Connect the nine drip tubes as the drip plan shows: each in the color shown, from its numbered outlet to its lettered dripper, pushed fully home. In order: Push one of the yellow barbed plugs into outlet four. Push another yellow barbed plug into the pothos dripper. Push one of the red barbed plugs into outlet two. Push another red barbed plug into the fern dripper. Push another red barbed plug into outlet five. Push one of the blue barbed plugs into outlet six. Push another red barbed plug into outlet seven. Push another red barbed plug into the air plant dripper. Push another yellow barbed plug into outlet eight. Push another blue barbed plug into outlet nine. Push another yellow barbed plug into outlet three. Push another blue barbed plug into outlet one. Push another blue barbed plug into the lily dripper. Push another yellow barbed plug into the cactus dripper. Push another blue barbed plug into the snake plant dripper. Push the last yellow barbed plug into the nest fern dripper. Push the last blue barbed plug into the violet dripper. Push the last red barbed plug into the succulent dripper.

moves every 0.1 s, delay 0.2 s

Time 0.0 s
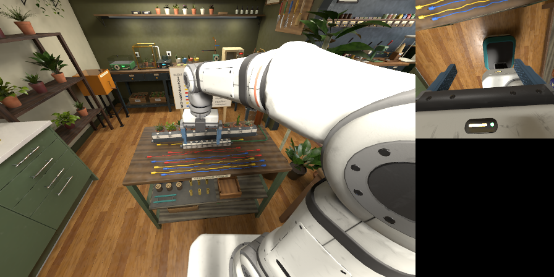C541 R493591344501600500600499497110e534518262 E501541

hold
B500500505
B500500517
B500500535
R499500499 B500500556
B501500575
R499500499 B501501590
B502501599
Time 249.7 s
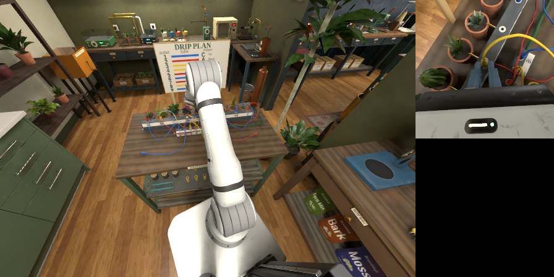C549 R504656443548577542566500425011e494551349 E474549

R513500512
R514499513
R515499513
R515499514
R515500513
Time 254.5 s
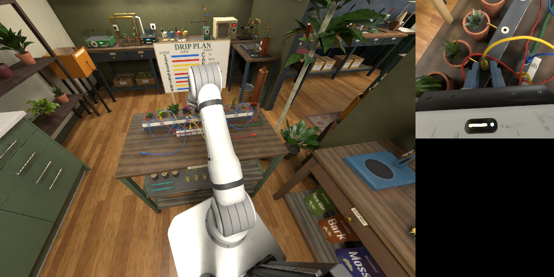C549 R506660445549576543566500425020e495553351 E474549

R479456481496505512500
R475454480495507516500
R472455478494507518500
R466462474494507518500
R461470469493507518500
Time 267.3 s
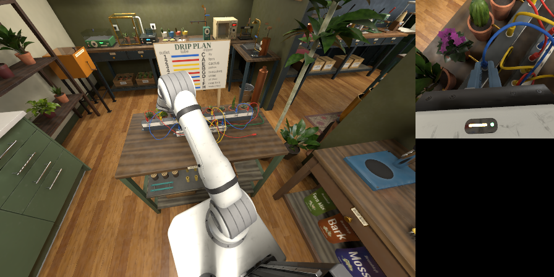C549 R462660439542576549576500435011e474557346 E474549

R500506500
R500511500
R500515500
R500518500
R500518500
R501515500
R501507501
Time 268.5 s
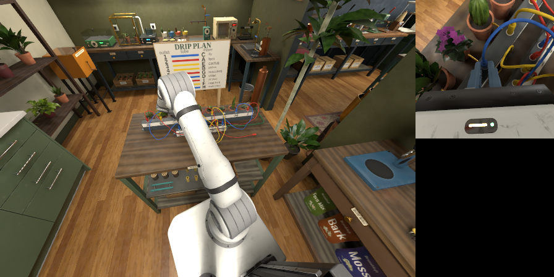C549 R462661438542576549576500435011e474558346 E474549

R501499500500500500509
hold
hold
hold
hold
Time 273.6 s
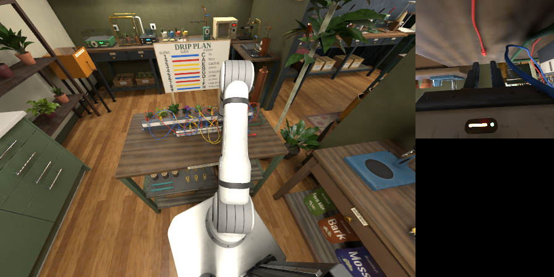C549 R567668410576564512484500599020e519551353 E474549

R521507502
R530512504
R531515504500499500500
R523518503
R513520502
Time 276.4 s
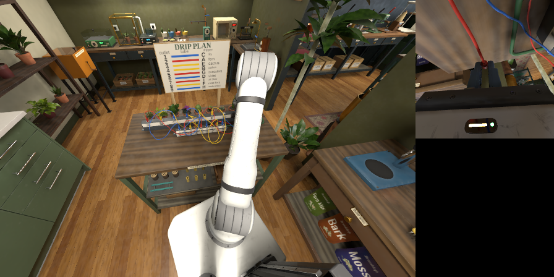C549 R575654415552585510499489599011e530541341 E474549

R483464511504507518500
R481466512504507518500
R478470514504507518500
R476472516504507518500
R473476517504507518500
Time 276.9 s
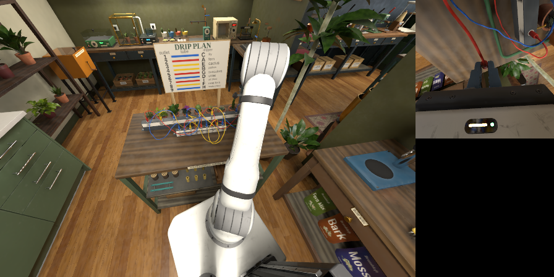C549 R567637420525596512516484597011e531536334 E474549

R471481519504507518500
R469486520504507518500
R468490521504507518500
R467495522504507518500
R466499522505507518500
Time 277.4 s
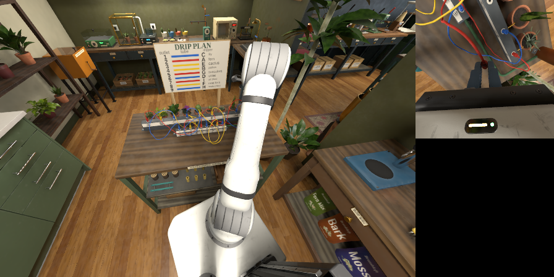C549 R552628430497598518533484593011e531537335 E474549

R467505522505507518500
R469511522504507518500
R472519521504507518500
R476526520504507518500
R482531517504507518500
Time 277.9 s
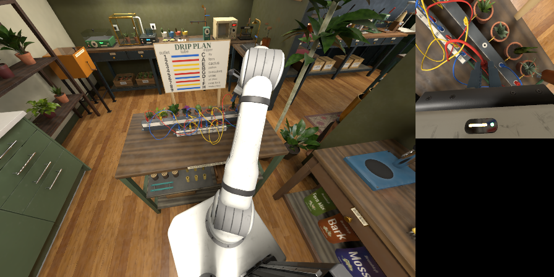C549 R536631442470591527548490587011e532542342 E474549

R488535515505508517500
R493536512504507515500
R497533508503505511500
R499524505502503507500
R500512502
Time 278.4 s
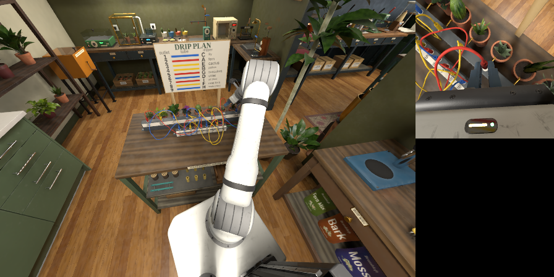C549 R530647449450578537559499580011e537552350 E474549

hold
hold
R499506498
R499512497
R499516498
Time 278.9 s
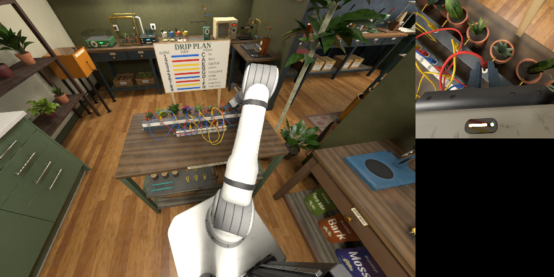C549 R530651449449577539560500580011e537554352 E474549

R500515499
R500515499
R500513499
R500508500
hold
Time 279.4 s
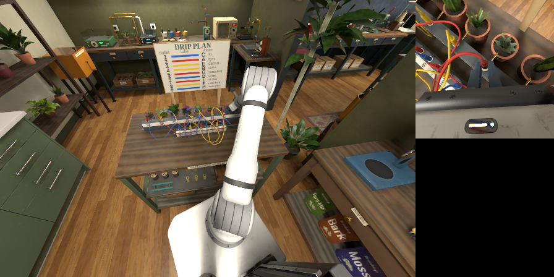C549 R529658448449576539560500580011e538557354 E474549

hold
hold
R500509500
R500514500
R500516500
R500517500
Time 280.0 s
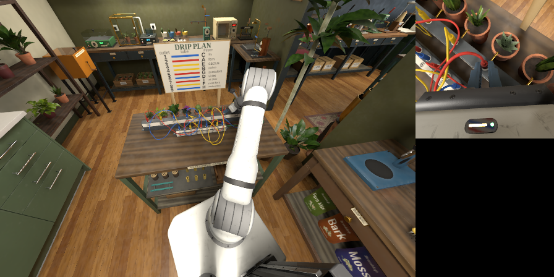C549 R529660449448576540560500580011e539558355 E474549

R500514500
R501512500
R501507500
R500502500
R500501500
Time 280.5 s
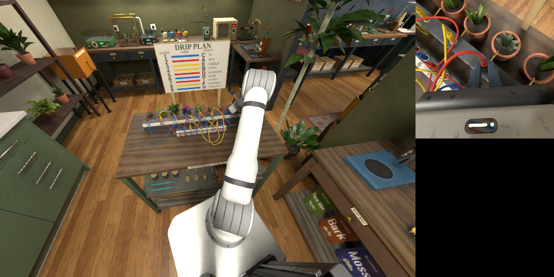C549 R529661449448575540560500580011e539559356 E474549

hold
hold
R501501500499500499510
R501501500499500499509
hold
R500500500500500500500
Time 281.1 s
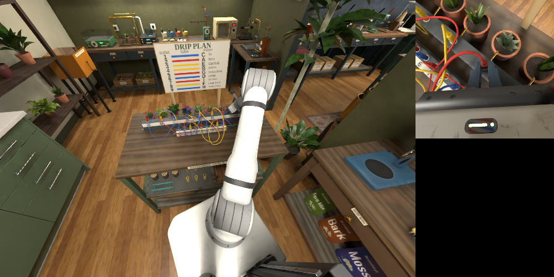C549 R529661449449576539560500580012e538559355 E474549

hold
hold
hold
R505490496
R510478492
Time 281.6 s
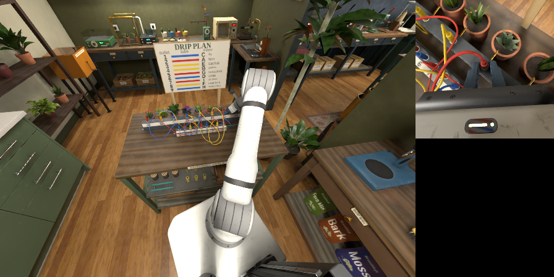C549 R529661449449577539560500580020e538559355 E474549

R515464489
R515457489
R511451492
R505448494
R498447491500502500500
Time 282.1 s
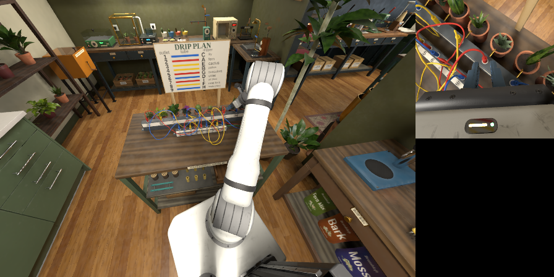C549 R535644444449577539561500580020e539549346 E474549

R492451485501504501540
R485459475502509501540
R481469466502512502540
R476481459502514502540
R475490457503515502540
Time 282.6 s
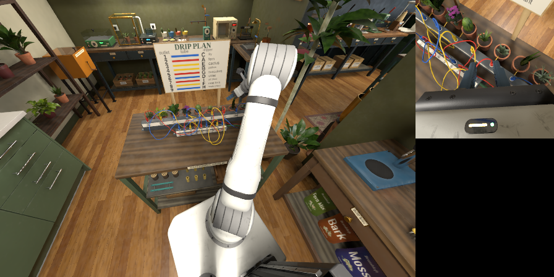C549 R530621435453575546569499572040e533533329 E474549

R474496456503515502540
R474498455502515502535
R474498455502514502500
R474499456502514502500
R475500457503514502500
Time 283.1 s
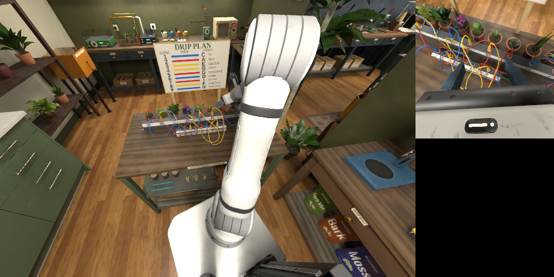C549 R517618413465571561586499551085e522520304 E474549

R477501459502514502500
R481504466502511502500
R486506475501508502500
R493506487500505501500
hold
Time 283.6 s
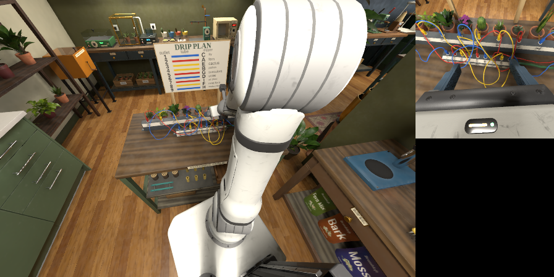C549 R506619394477567570595499532093e516516285 E474549

hold
hold
hold
hold
hold
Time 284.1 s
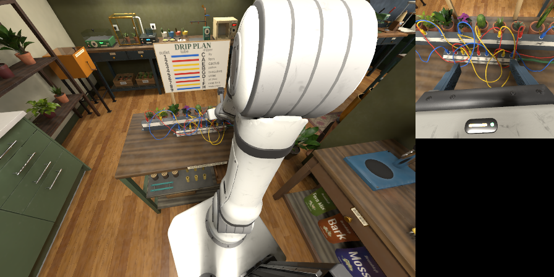C549 R506620393478567571595500530093e516516284 E474549

hold
hold
hold
hold
hold
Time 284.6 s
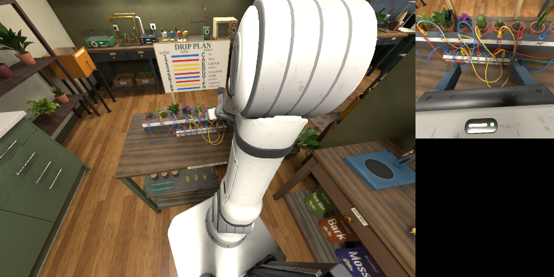C549 R506620393478567571595500530093e516516284 E474549

hold
hold
hold
hold
hold
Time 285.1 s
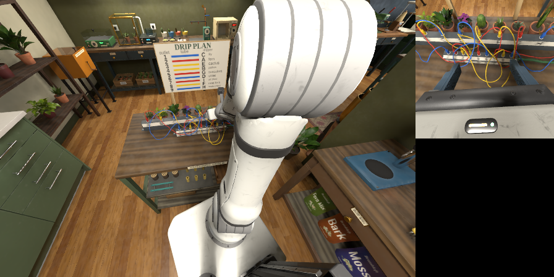C549 R506620393478567571595500530093e516516284 E474549

done
